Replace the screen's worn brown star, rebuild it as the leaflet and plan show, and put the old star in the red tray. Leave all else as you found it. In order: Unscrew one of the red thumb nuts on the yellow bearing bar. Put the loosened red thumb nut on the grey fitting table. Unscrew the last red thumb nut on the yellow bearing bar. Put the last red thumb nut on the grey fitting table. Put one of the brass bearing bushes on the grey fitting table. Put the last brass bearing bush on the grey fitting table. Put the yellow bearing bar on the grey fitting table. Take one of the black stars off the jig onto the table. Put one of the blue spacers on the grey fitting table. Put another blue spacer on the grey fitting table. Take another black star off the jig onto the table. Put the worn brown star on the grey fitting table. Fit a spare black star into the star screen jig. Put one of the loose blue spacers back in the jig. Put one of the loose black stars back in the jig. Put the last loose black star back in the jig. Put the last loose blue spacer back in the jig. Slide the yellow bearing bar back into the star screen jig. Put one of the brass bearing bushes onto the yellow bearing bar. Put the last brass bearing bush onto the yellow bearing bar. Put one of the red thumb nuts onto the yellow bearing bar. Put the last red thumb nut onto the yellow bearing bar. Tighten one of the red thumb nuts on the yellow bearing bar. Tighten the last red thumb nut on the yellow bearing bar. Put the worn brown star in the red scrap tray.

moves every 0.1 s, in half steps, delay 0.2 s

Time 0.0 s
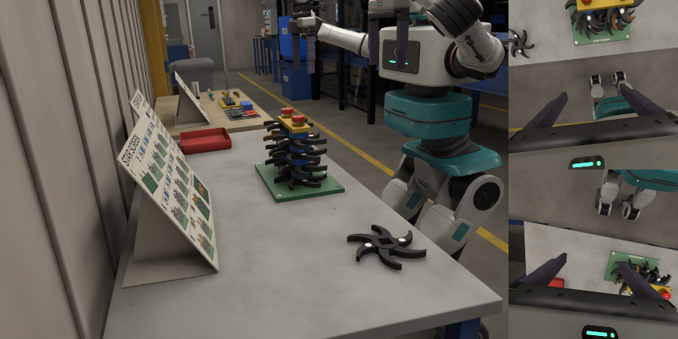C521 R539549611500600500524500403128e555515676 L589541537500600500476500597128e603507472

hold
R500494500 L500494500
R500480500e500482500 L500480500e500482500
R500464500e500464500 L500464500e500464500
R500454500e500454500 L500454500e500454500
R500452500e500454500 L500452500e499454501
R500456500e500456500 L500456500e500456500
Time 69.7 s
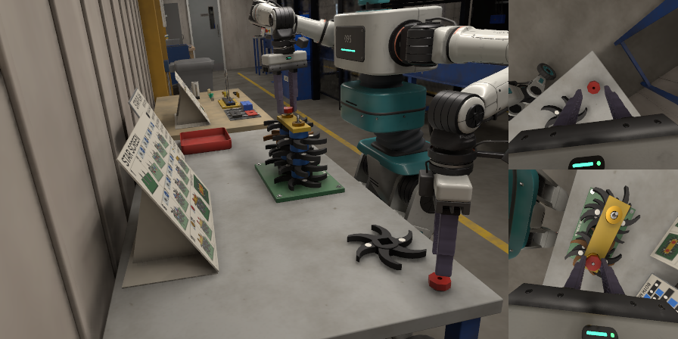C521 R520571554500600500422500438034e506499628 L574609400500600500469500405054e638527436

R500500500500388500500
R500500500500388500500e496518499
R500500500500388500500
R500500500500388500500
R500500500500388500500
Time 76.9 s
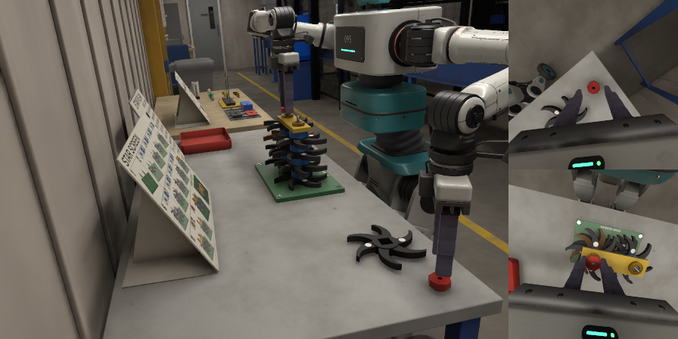C521 R519571554500600500546500411034e504509627 L574610400500600500469500405054e638527436

R501498501500396500514
R501500501500436500513
R501500501500476500500
hold
hold
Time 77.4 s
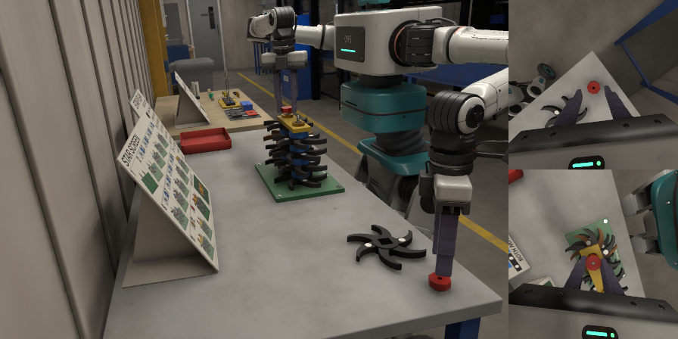C521 R520571554500600500596500472034e503512627 L574610400500600500469500405054e638527436

hold
R499500499500510500500
R499500499500548500500
R500500500500588500500
R500498500500608500500e504478504
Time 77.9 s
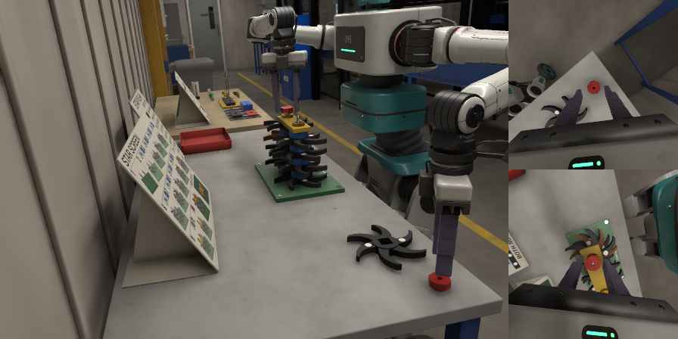C521 R520571554500600500594500466047e503511627 L574610400500600500469500405054e638527436

R500498500500612500500
R500500500500612500500
R500500500500612500500
R500500500500612500500e507474504
R500500500500612500500
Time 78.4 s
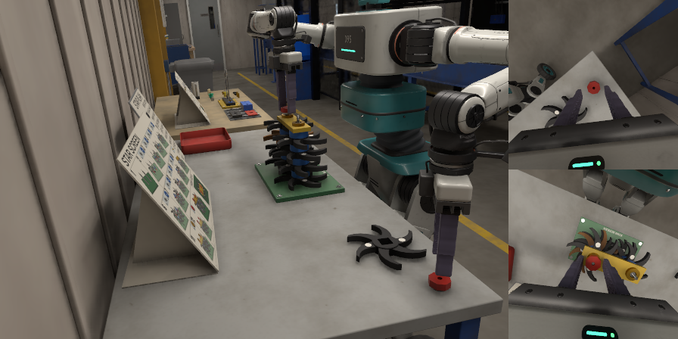C521 R520571554500600500521500402047e504506627 L574610400500600500469500405054e638527436

R500500500500612500500
R500500500499612501500
R500500500499612501500
R500500500500612500500e510470504
R500500500499612499500
